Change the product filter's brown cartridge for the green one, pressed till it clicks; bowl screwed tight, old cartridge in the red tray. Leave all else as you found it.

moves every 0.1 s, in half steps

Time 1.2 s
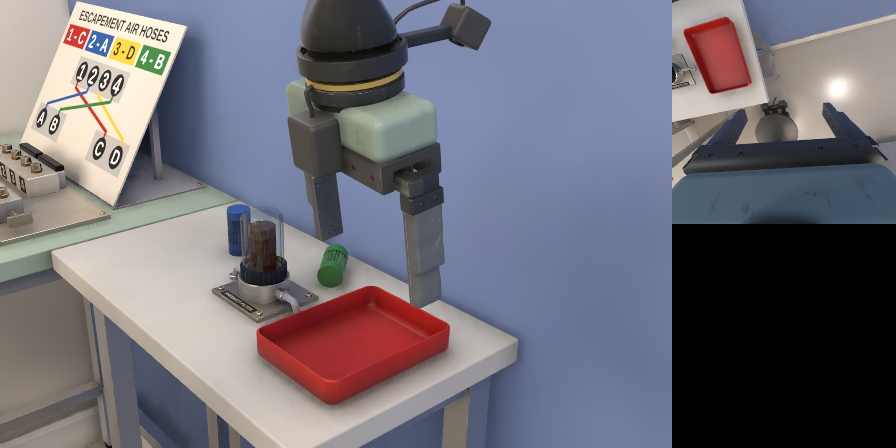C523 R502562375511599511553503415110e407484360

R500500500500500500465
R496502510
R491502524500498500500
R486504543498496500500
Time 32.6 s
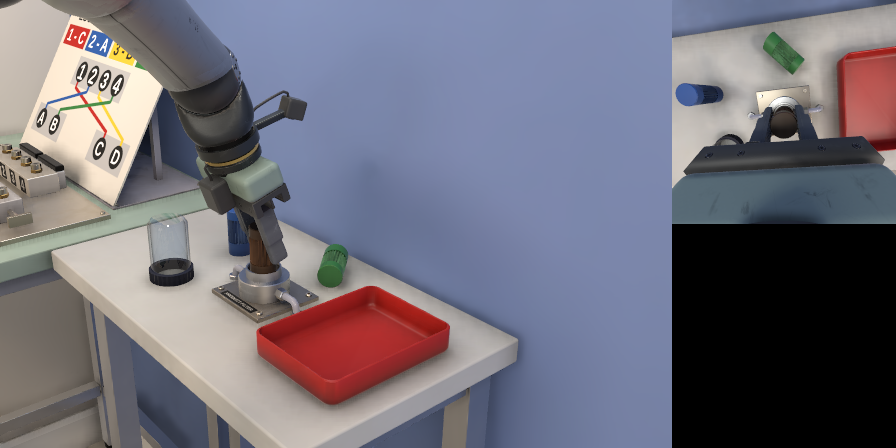C523 R476599459525595519561500420030e442504369

R500498500
R500492500
R500482500
R500472500
R500470498500502500500
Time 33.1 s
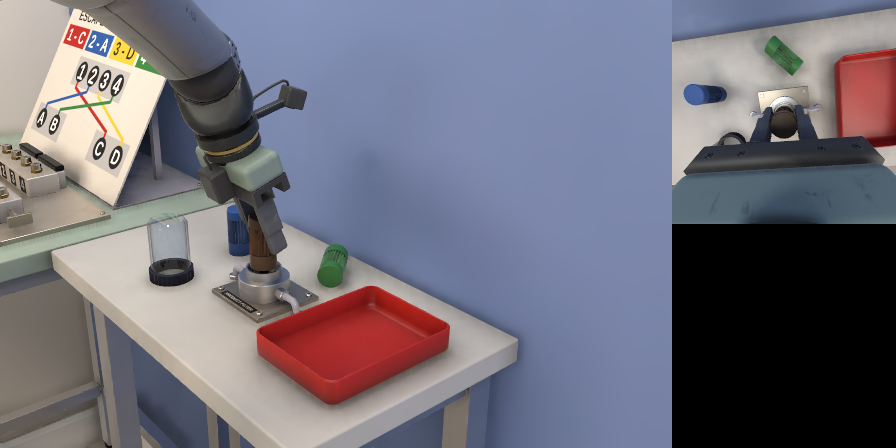C523 R476595459525595519560500420030e441503368

R509474488500506500500
R523472475500512500500
R536478456500522502500
R546490442498528502500
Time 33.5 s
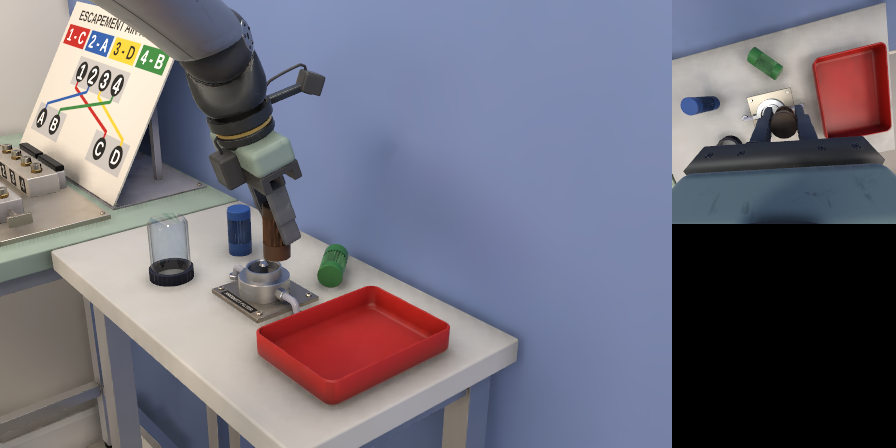C523 R482590452527595516550500413030e439501364

R549496436498532500500
R549498436500534500500
R551504436500534500500
R551510438500534498500
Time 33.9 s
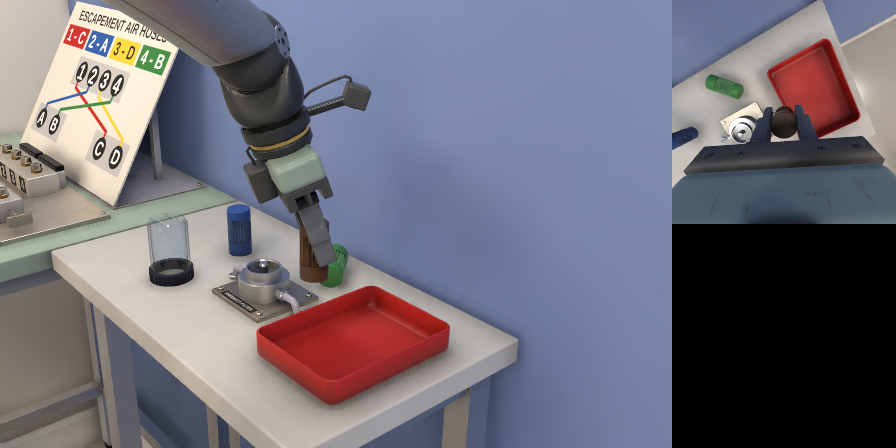C523 R493590438530595508526500403030e437498360

R544518446500528498500
R534524456500520498500
R523528473498514500500
R509528488498508500500
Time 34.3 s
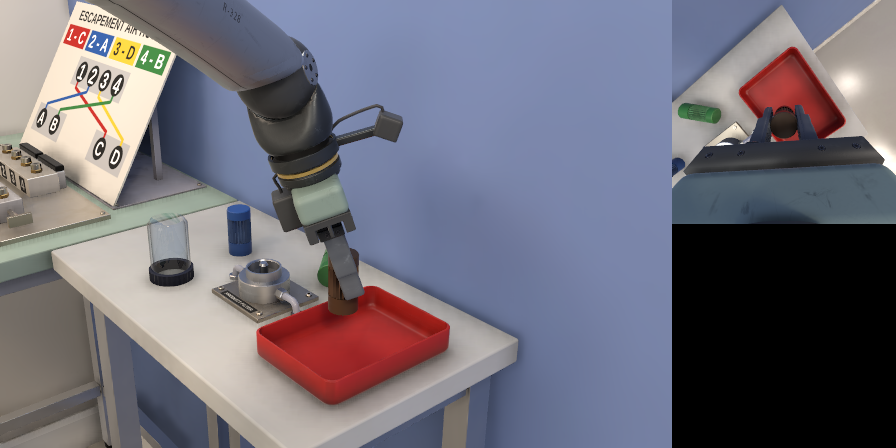C523 R500596430531595503511500401030e439499359

R504518496500504498500
hold
hold
hold
R500514500e512508497
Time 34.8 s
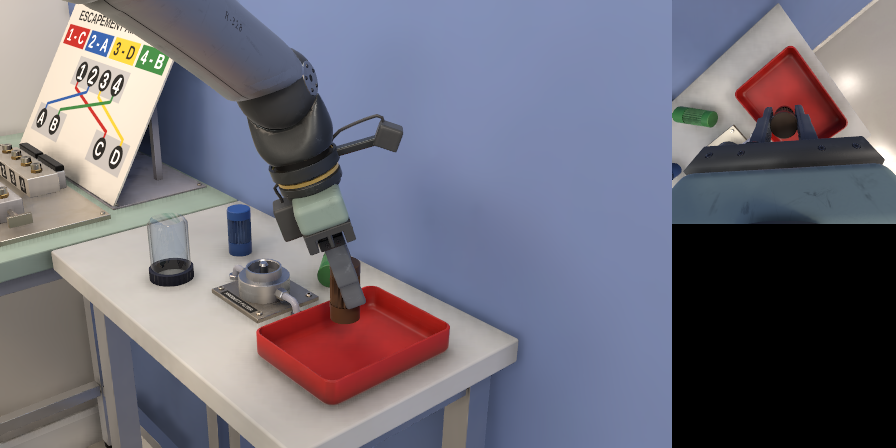C523 R500597429532595503510500401030e439500359

R500528500e516512499
R500532500e512510505
R498526500
R500522500
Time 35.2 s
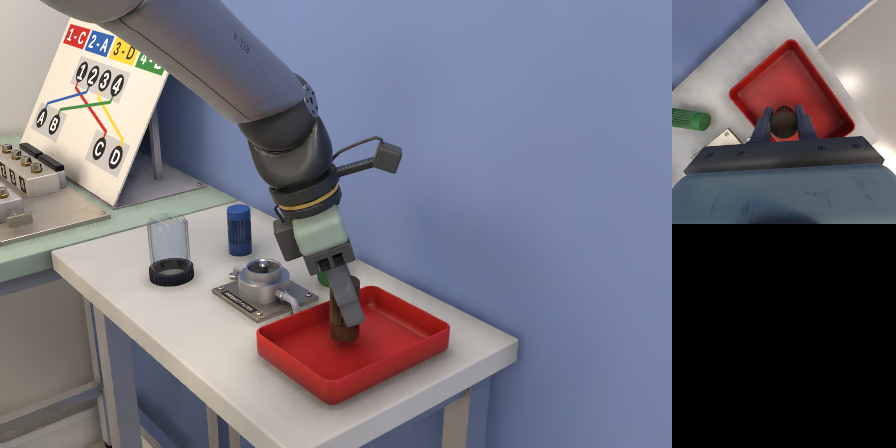C523 R500602429532595503510500401030e442502360

R500516500
R498508500
hold
R500502500
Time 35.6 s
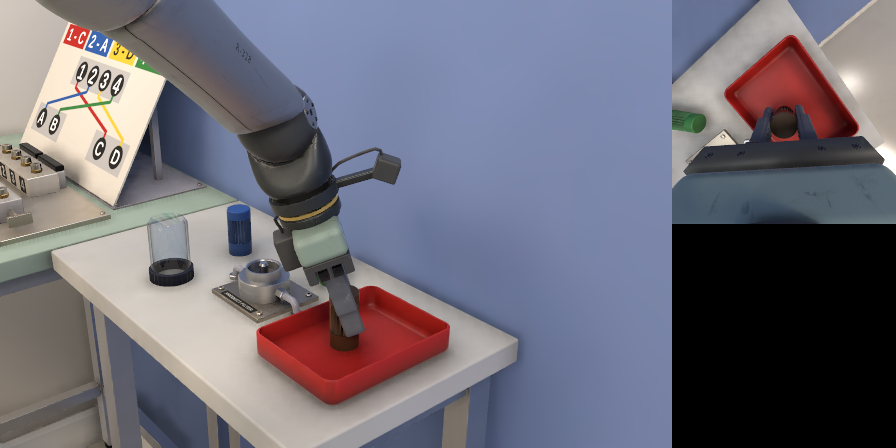C523 R500605429532595503510500401030e442502360

hold
R500502500500500502531
hold
hold
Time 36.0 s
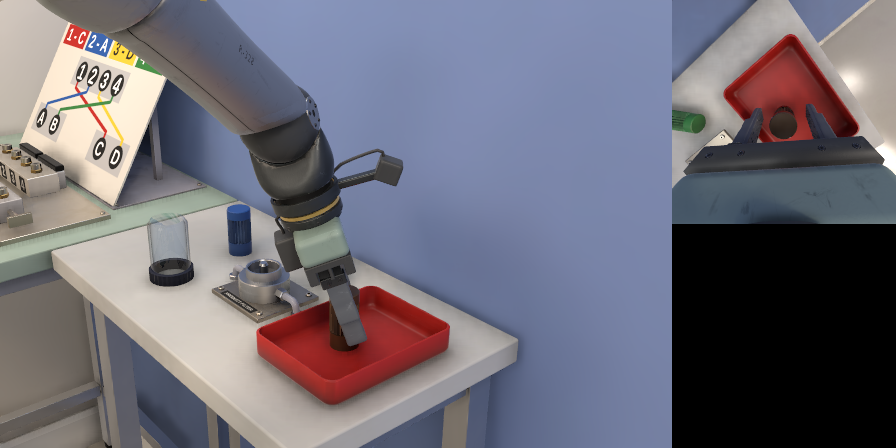C523 R500606429531595503510500401061e443503360

hold
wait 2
R500482500
R498464500
R496450500
